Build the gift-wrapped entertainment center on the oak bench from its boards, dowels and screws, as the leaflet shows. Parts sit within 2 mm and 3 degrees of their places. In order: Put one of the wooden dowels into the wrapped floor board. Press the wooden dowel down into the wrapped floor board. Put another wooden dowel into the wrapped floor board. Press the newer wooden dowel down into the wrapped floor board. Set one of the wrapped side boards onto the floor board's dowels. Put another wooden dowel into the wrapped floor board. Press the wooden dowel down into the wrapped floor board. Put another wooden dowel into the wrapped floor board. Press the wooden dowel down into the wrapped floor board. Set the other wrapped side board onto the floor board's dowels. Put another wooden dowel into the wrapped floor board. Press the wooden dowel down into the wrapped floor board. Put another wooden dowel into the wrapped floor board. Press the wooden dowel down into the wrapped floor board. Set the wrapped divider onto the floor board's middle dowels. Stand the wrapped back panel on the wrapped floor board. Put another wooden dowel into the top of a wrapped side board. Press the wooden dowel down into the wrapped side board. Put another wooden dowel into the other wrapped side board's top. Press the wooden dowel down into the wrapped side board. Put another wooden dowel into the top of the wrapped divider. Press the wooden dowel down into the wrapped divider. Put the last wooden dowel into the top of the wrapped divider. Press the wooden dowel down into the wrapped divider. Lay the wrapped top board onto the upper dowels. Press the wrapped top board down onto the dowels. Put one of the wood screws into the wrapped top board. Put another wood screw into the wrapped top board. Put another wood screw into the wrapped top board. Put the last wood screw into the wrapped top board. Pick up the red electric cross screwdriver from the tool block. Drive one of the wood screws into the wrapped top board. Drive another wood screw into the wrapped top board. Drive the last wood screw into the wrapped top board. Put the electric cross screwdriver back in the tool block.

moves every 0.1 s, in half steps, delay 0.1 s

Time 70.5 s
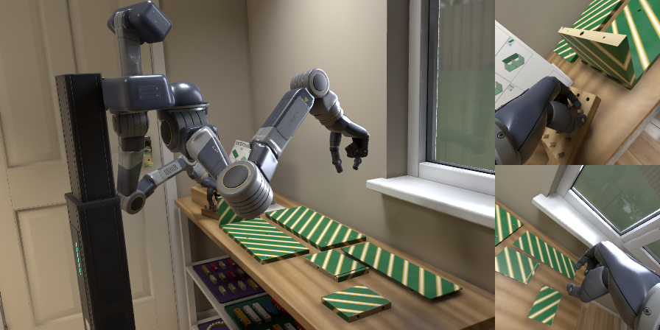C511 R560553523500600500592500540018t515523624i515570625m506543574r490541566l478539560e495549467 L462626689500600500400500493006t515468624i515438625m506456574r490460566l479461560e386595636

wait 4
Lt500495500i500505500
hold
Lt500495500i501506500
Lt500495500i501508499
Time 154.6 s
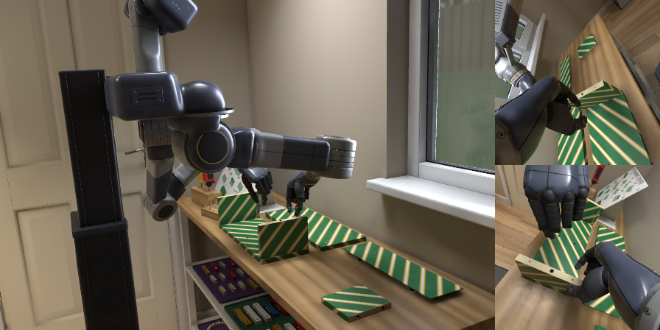C511 R530599586480597489465503594019t515523624i516570625m506543574r490540566l478539560e544540492 L504590595521597513435504576010t515471624i515436626m507457574r490460566l478461560e422590595

L475472584497464503500t501491498i502510497m500500499r500499499l501500499
L471476587497466505500t500498500i500501500m500500501r500499500l501500500e482476527
L470482589495466503500t501494498i501506498m499500500r500500499e479476525
L468486592497464503500t499503501i499495501m500500501r500500501
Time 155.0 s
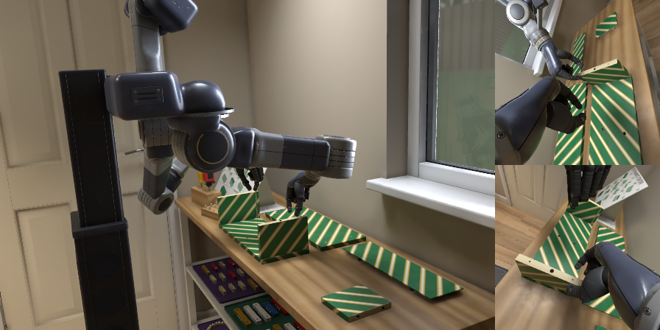C511 R530599586480597489465503594019t515523624i516570625m506543574r490540566l478539560e544540492 L498585614515598514417505556002t515466623i516441625m507457574r490459566l479461559e419586601

L466492592497464503500
L466496590497464503500
L464500591497464503500
L462504591497466503500e485484514
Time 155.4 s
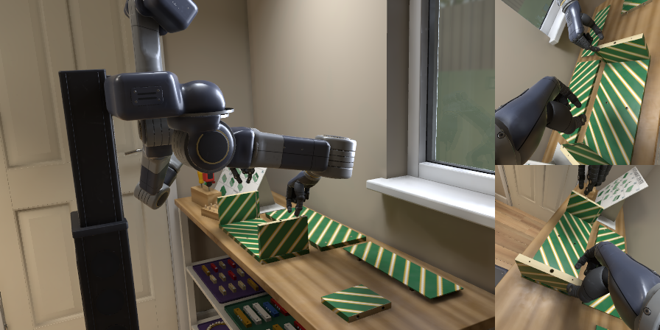C511 R530599586480597489465503594019t515523624i516570625m506543574r490540566l478539560e544540492 L491583635509599513405504531006t515469624i515438625m507457574r490460566l479461559e415582604

L460510592496466501500e484484512
L458514592496464501500e488486509
L458518590499464502500e492488508
L455524589499464502500e494490510
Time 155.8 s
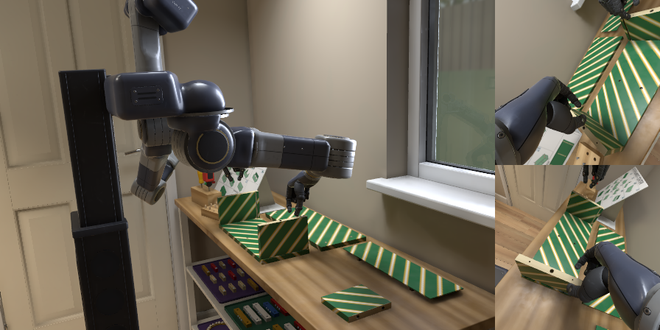C511 R530599586480597489465503594019t515523624i516570625m506543574r490540566l478539560e544540492 L482586656504599511400504504007t515469624i515438625m507457574r490460566l479461560e412579607

L454528585496464501500e496492507
L454532583496466501500e497492507
L453536579498466500500e499492506
L452542575498464500500e499494506
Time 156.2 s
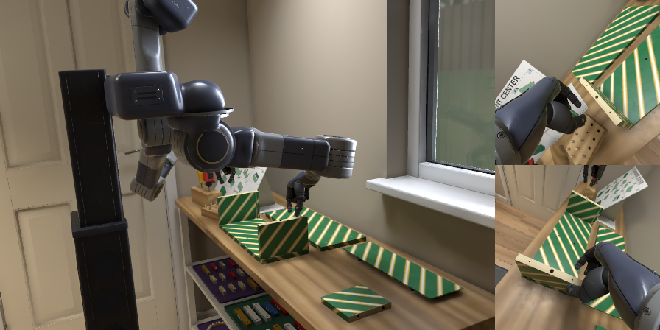C511 R530599586480597489465503594019t515523624i516570625m506543574r490540566l478539560e544540492 L472593675501600508403503478007t515469624i515438625m507457574r490460566l479461560e411577609

L453546571496464501500
L452550567496464501500
L452556559498464500500
L453560552498466499500
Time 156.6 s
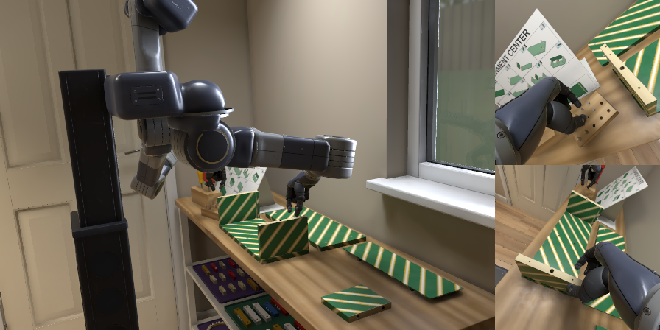C511 R530599586480597489465503594019t515523624i516570625m506543574r490540566l478539560e544540492 L461604691499600504412501452007t515469624i515438625m507457574r490460566l479461560e411575610

R497498497 L453564544496466499500
L457562535496466499500
L473546517498480499500
L493526504
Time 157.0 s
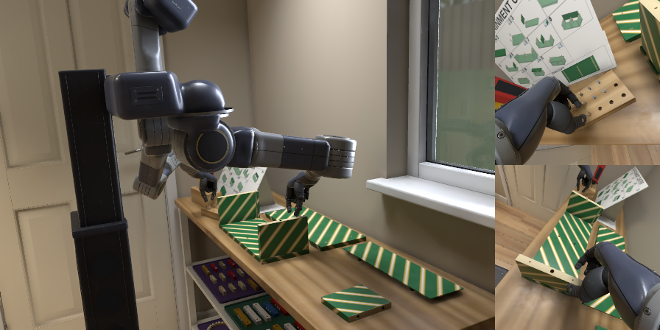C511 R530599586480597489465503594019t515523624i516570625m506543574r490540566l478539560e544540491 L451618700499600499427499432007t515469624i515438625m507457574r490460566l479461560e413576610

L501508498502498501500
L501500496
L499498496
hold
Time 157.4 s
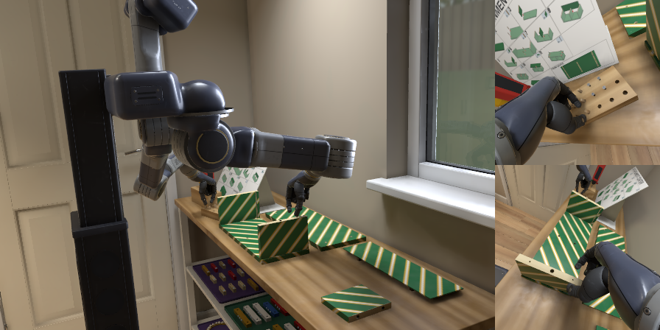C511 R530599586480597489465503594019t515523624i516570625m506543574r490540566l478539560e544540491 L451620701499600500428499431007t515469624i515438625m507457574r490460566l479461560e413577610

hold
hold
hold
L501494496
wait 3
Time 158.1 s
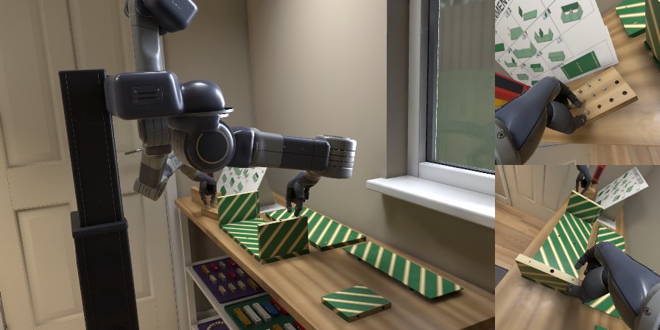C511 R530599586480597489465503594019t515523624i516570625m506543574r490540566l478539560e544540491 L451620701499600500428499431007t515469624i515438625m507457574r490460566l479461560e413577610

L501508498500502498500
L503516497
L503520495
L501520496
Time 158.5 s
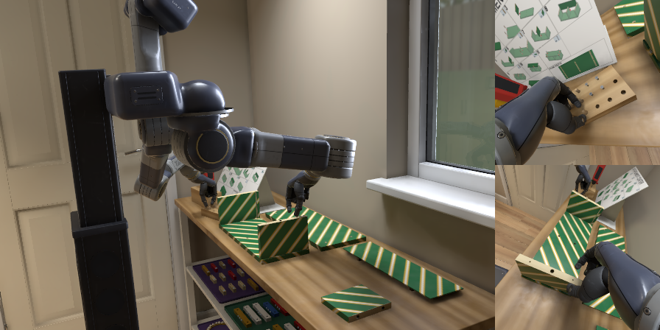C511 R530599586480597489465503594019t515523624i516570625m506543574r490540566l478539560e544540491 L452622700500600500427499431007t515469624i515438625m507457574r490460566l479461560e414577610

L500514498
L500508498500500498500
hold
hold
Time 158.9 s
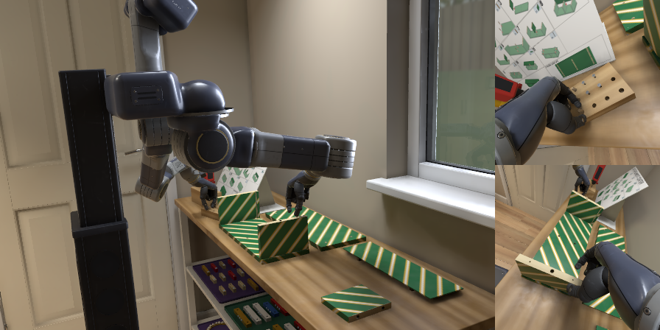C511 R530599586480597489465503594019t515523624i516570625m506543574r490540566l478539560e544540491 L452626700500600500427500431006t515469624i515438625m507457574r490460566l479461560e415578609

Lt500496500i500502500
Lt500495500i500503500
Lt500495500i500504500
Lt500495500i500504500
Lt500501500i500504500
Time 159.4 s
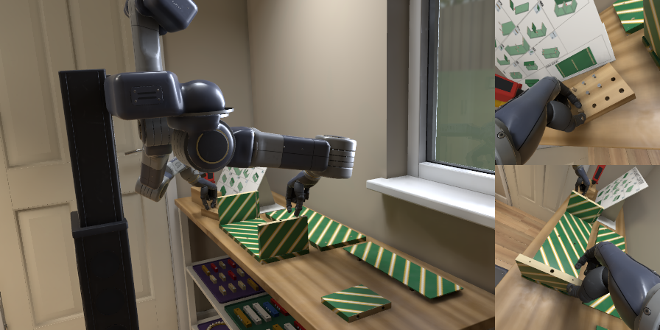C511 R530599586480597489465503594019t515523624i516570625m506543574r490540566l478539560e544540491 L452625700500600500427500431002t515465625i516440625m507457574r490460566l479461560e415578609

Li500504500
Li500505500
Li501505500
Lt501498500
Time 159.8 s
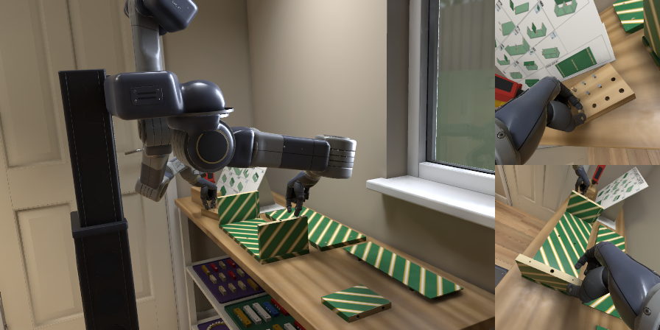C511 R530599586480597489465503594019t515523624i516570625m506543574r490540566l478539560e544540492 L452625700500600500427500431001t515466625i516444626m507457574r490460566l479461560e415578609

Lt501493499i501505498m500500499r500500499l500500499
Lt501489497i501509496m500500497r500500497l500500497
Lt501488496i502511495
Lm500500497r500500497
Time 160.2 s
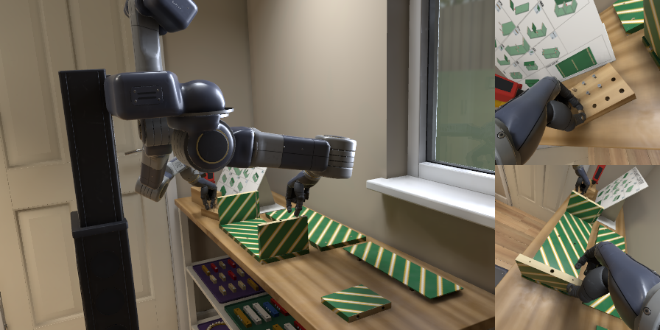C511 R530599586480597489465503594019t515523624i516570625m506543574r490540566l478539560e544540491 L452625700500600500427500431000t515465625i516446626m507456573r490460565l479461558e415578609

Lt501489497i502512496m500500497r500500497l501500498
Lm500500497l501499498
Lm500500497r500500497l501499498
Li502511496m500500497r500500497l500500498
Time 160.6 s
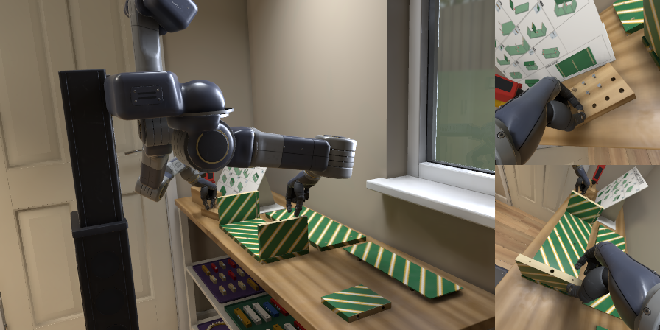C511 R530599586480597489465503594019t515523624i516570625m506543574r490540566l478539560e544540491 L452625700500600500427500431000t515464624i516446626m507456569r490460562l479460555e415578609

hold
L498492499m500500497r500499497l500500498e493494504
L500484498
L500470498t501490497i501510496m500500497l500499498
